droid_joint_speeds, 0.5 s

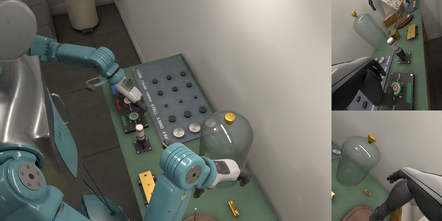R joints 36 32 -7 125 32 -109 25, 478 -284 218, 0 0 -100, 100 0 0, 96, tips 15 -12 123, 21 106 124, 4 106 125. L joints 13 46 -31 131 40 -67 6, 362 161 53, -1 -1 -100, -71 70 0, 22, tips 16 -21 107, 17 -72 107, 6 -44 73. Torso joints 324. Base. Camera 261 -584 955, 18 61 -77, 94 -33 -4

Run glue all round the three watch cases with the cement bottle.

[0.00, 0.00, 0.00, 0.00, 0.00, 0.00, 0.00, 0.00, 0.000, 0.000, 0.000, 0.000, 0.000, 0.000, 0.000, 0.000, 0.000, 0.03, -0.01, -0.01, 0.03, 0.00, -0.05, 0.00, 0.77, 0.001, 0.001, 0.004, 0.000, -0.004, 0.007, 0.000, 0.001, 0.006, 0.000, 0.000, 0.000, 0.000]
